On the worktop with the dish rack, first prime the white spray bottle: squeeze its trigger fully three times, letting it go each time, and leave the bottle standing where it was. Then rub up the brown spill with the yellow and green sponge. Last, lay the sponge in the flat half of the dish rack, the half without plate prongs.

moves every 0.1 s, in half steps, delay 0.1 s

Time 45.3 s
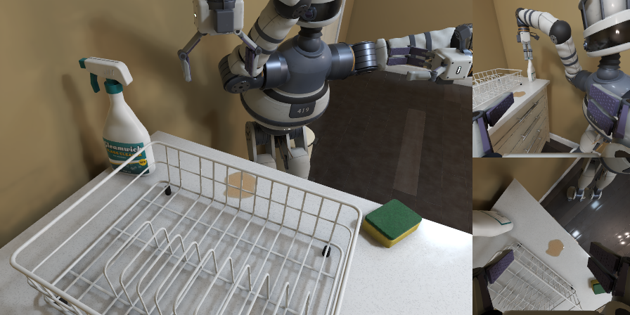C538 R492568402500600500595500530120e532540448 L597573433400507506506503600120e674576494

hold
R488496500494504499500
R471490500487508499500e493496500
R453484502479514497500e489496498
R441482500472518497500e486494497
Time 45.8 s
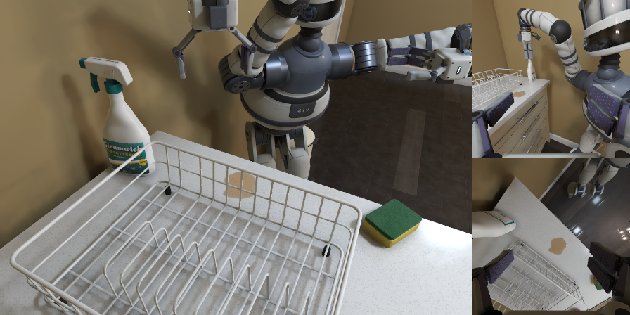C538 R488566402501600494596501526120e531539448 L597573433400507506506503600120e674576494

R436480501469522496500e483494499
R436480501467522497500e484494498
R439484501466524496500e487496499
R442486502466524496500e488494500
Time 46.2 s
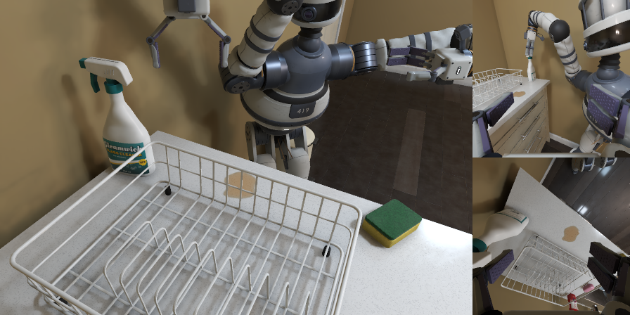C538 R476562402501596472599502511120e528538448 L597573433400507506506503600120e674577494

R447490503467522497500e494500494
R450492504467522497500e497506485
R453496504467522497500e498512475
R456498505467524497497e498514471
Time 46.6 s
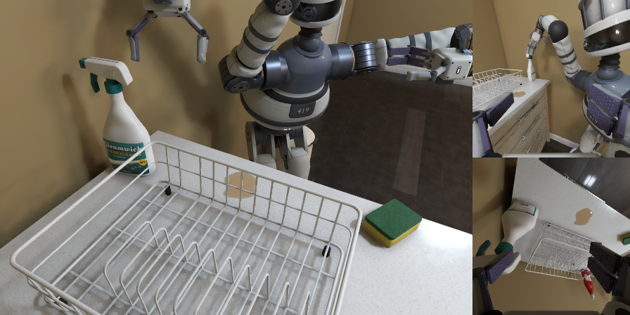C538 R465560403499587451600499495120e526538446 L597573433400507506506503600120e674577494

R460500504467524497500e498518468
R464502504468522495500e498518471
R467508505468522495500e501514480
R468510506467522497500e503516479
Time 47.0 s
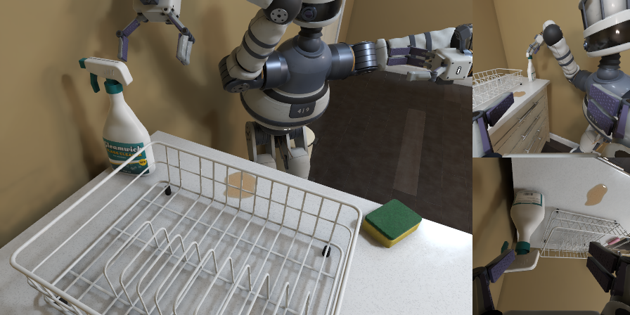C538 R457561404492574433598493480117e525541440 L597573433400507506506503600120e674577494

R471512507467524497500e508516478
R474516505467524497500e509514485
R478518502469522496500e509516485
R479520501469520496500e504524473
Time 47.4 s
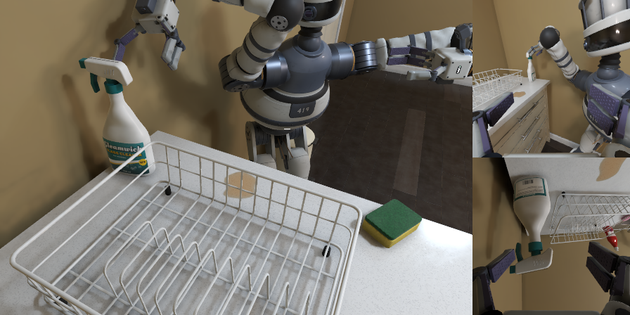C538 R451563405481556420593485468117e526543437 L597573433400507506506503600120e674576494

R481518500472520497500e502524473
R483516499476516496500e502516482
R488512500486510497500
R496506500494504499500
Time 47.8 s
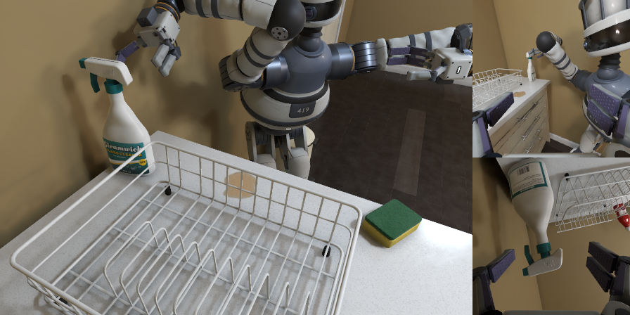C538 R448567405472541413588475460117e527547433 L597573433400507506506503600120e674576494

hold
R500500500
hold
R496502498500502500500
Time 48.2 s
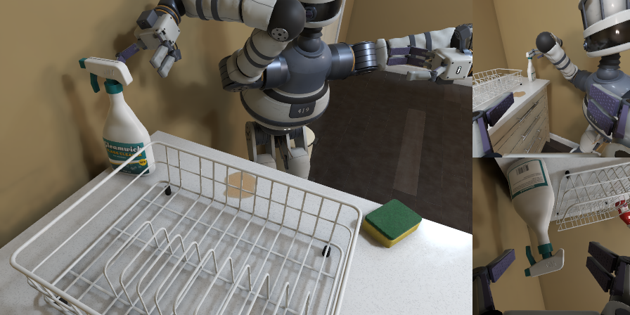C538 R447567405472540413588475460117e527548432 L597573433400507506506503600120e674577494

R490506492492506498500
R482510483484508498500
R475510469483504499500
R472510456486500500500
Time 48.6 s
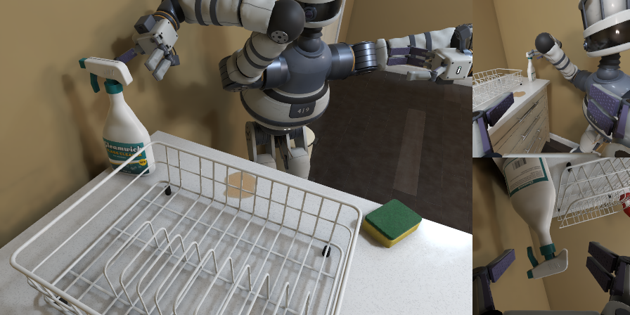C538 R445568403469535411586471458117e527548431 L597573433400507506506503600120e674577494

R476508451491496501500
R482506457496494500500
R490502473
hold
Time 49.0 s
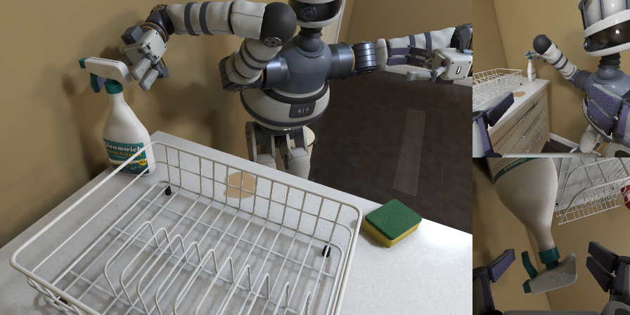C538 R440570394472530409587469462117e522549428 L597573433400507506506503600120e674577494

hold
R502498499500500500460
R502500499500500500460
R500500500500500500460e498506494
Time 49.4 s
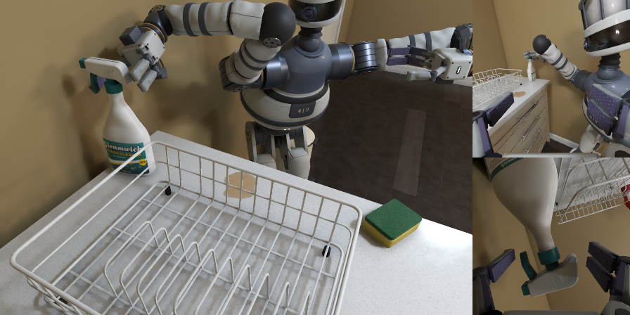C538 R440570393472530409587469463117e521549428 L597573433400507506506503600120e674577494

R500500500
hold
R500500500500500500461
R500500500
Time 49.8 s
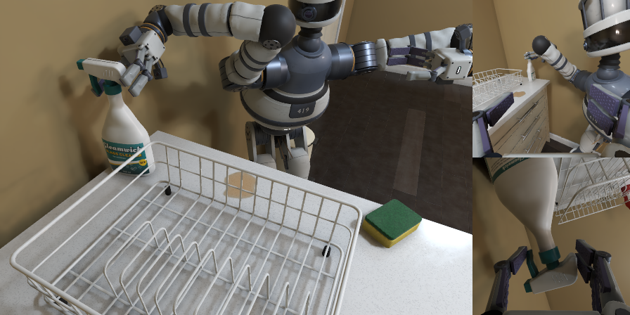C538 R440570393472530409587469462080e521550427 L597573433400507506506503600120e674577494

hold
hold
hold
hold
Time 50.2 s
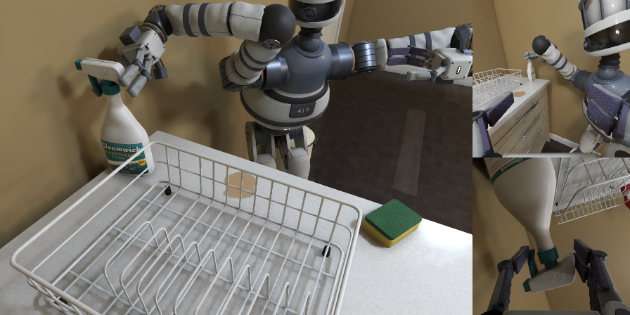C538 R440570393472530409587468463077e521550427 L597573433400507506506503600120e674577494

hold
R500500500501500502521
hold
hold
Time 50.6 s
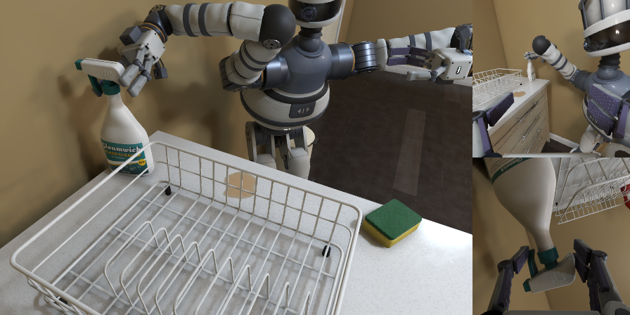C538 R440570393472530409587469463077e521550427 L597573433400507506506503600120e674577494

hold
hold
hold
R500500500500500500466
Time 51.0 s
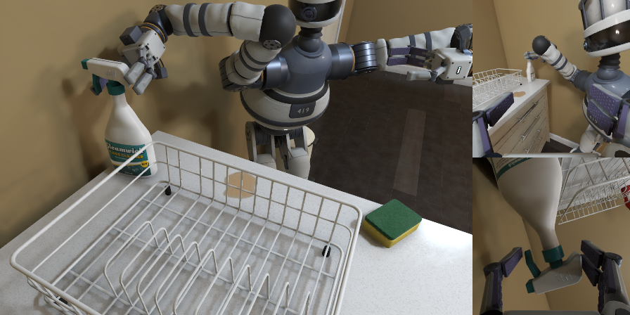C538 R440570393471530409587469462098e521550427 L597573433400507506506503600120e674577494

hold
hold
hold
hold
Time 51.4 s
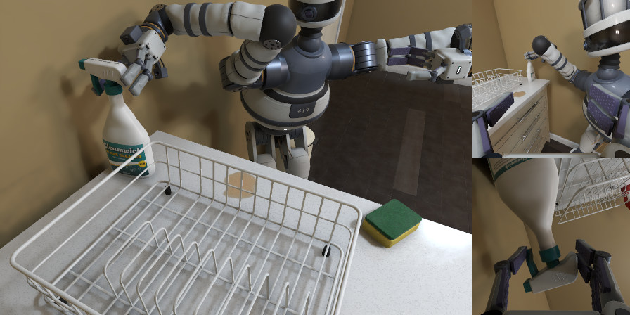C538 R440569393471530409587469462078e522550427 L597573433400507506506503600120e674577494

hold
hold
hold
R499504498500500500521
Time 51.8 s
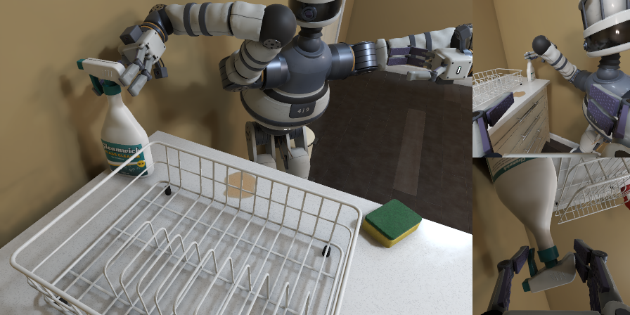C538 R440569393472530409587469463078e521550427 L597573433400507506506503600120e674577494

hold
hold
hold
hold
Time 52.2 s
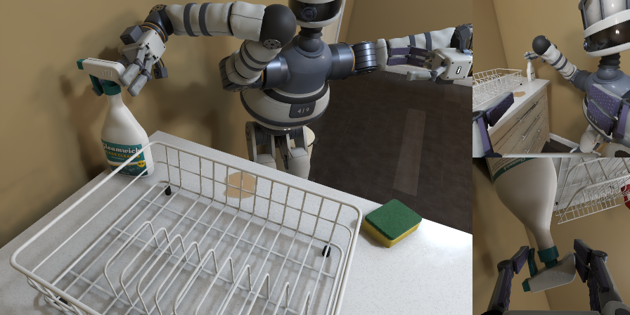C538 R440570393471530409587469462079e521550427 L597573433400507506506503600120e674577494

hold
R500498500500500500466
hold
hold
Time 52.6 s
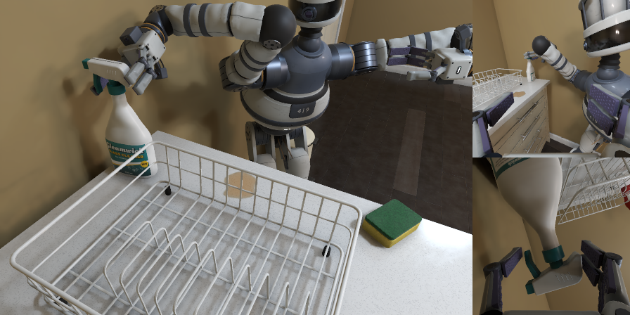C538 R440570393471530409588469463099e521550427 L597573433400507506506503600120e674577494

hold
hold
hold
hold
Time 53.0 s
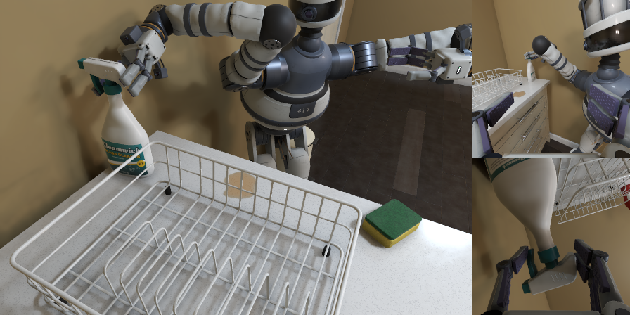C538 R440569393472530409587469463078e521550427 L597573433400507506506503600120e674577494

hold
R500502500501500502528
hold
hold
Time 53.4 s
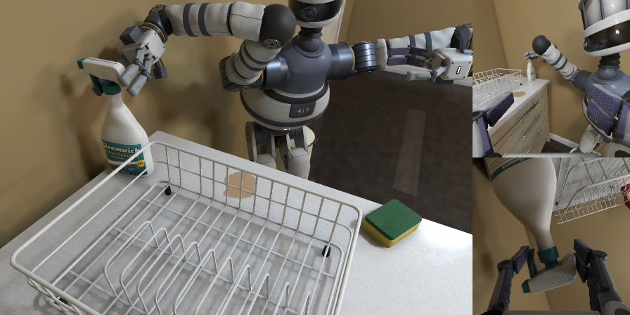C538 R440570393472529409587469463077e521550427 L597573433400507506506503600120e674577494

hold
hold
R502500499
R500500500500500500504
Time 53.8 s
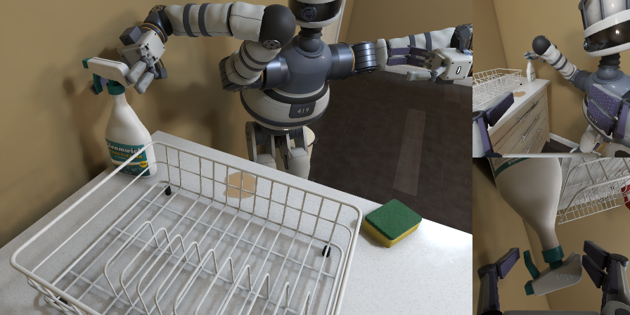C538 R440570393471530409588469463105e521550427 L597573433400507506506503600120e674577494

R505498516500502500500
R515496542502508499500
R532490546510510493500
R542484525519508485500
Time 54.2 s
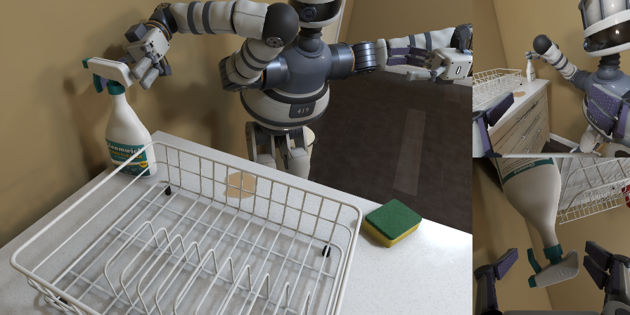C538 R442569398469531410586469459110e523550428 L597573433400507506506503600120e674577494

R548482497527506480500
R550482477531506478503e538520504
R550482467531504475500e525518498
R553484464531504475500e513512499
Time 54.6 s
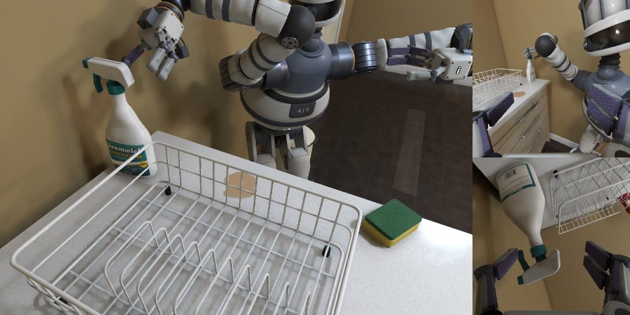C538 R452566398470550419579466450110e533552432 L597573433400507506506503600120e674576494

R555484464531504475500e506506498
R558484465531504475500e501502497
R561488465531504475500e495500496
R564492466531504475500e491498497
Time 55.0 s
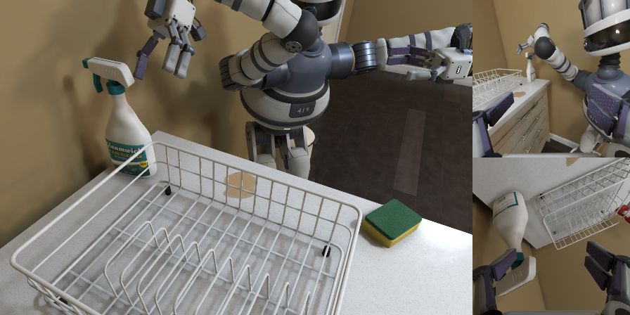C538 R463562390478572434571465439113e535554431 L597573433400507506506503600120e674576494

R567494467529504474500e487496494
R569494467529506474500e482492495
R571498466529506474500e481486500
R577502465528506473500e481480507
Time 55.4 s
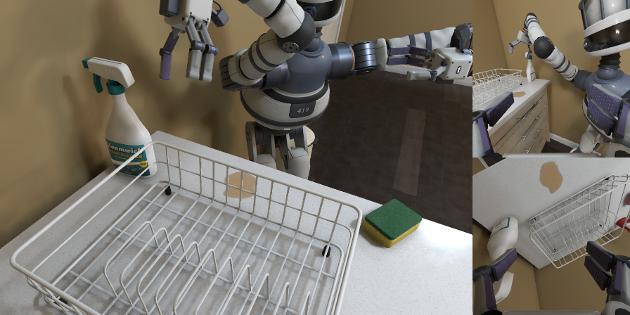C538 R477561384488587453562469428113e533553430 L597573433400507506506503600120e674576494

R580502465528506473500e476474511
R585504466528508473503e473474510
R588508467528508473500e465470513
R593514466527510471500e458468513
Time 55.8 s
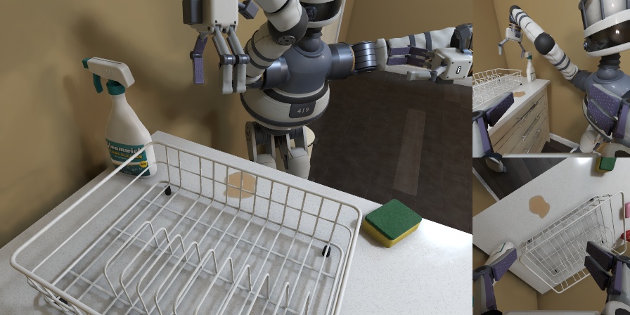C538 R493562377502596472552476418113e528549431 L597573433400507506506503600120e674576494

R600516467525510469500e449472506
R604520466524510470500e445484493
R609524466523510469500e446502475
R610530464521512470500e451522460
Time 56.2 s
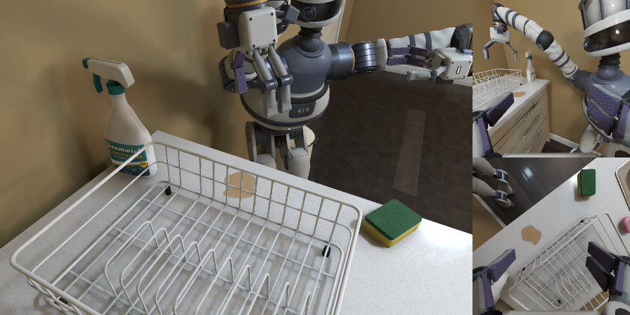C538 R513566370517598491541484410116e519545432 L597573433400507506506503600120e674576494

R609534466518512469500e465538453
R609538466515512469500e478552448
R607542467514512470500
R605548468512510471500
